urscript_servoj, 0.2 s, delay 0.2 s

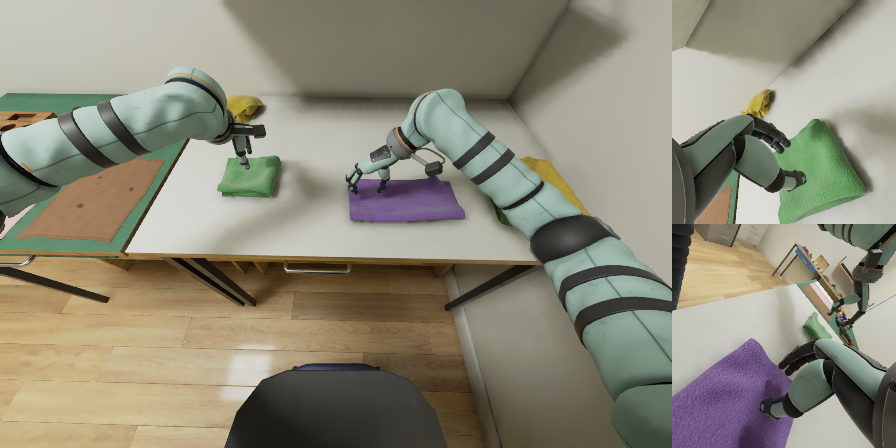R joints 71 39 -37 84 117 -96 -15, 573 -74 823, 0 0 -100, -1 100 0, 45, tips 13 11 105, 17 68 105, 3 68 105. L joints 85 63 -61 103 83 -96 100, 627 208 872, 0 0 -100, -98 -20 0, 37, tips 13 -15 105, 18 -64 106, 4 -64 105. Torso joints 135. Base. Head 0 41. Camera 219 0 1226, 54 0 -84, 0 -100 0
servoj([1.2440, 0.6886, -0.6426, 1.4643, 2.0480, -1.6741, -0.2577]) # right
rq_move(113) # right
set_thumb([0.013, 0.011, 0.105]) # right
set_index([0.017, 0.068, 0.105]) # right
set_middle([0.003, 0.068, 0.105]) # right
servoj([1.4917, 1.1067, -1.0612, 1.7946, 1.4455, -1.6751, 1.7511]) # left
rq_move(139) # left
set_thumb([0.013, -0.015, 0.105]) # left
set_index([0.018, -0.064, 0.106]) # left
set_middle([0.004, -0.064, 0.105]) # left
set_torso([0.135])
set_base([0.000, 0.000, 0.0000])
set_head([0.0014, 0.7219])

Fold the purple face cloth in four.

servoj([1.2246, 0.6791, -0.6432, 1.4553, 2.0278, -1.6602, -0.2813]) # right
set_thumb([0.012, 0.010, 0.104]) # right
set_middle([0.003, 0.069, 0.105]) # right
set_index([0.017, -0.065, 0.105]) # left
set_head([-0.0003, 0.7216])
